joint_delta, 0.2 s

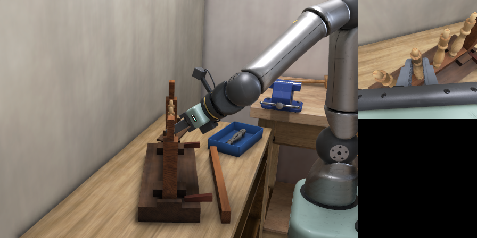R joints -4 1 45 123 -67 49 105, 449 242 176, 78 -15 -61, -19 -98 -1, 19. Torso joints 247. Base. Camera 135 1178 568, 29 -89 -34, -95 -31 2

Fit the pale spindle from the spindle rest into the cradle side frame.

R501500499500500499500520
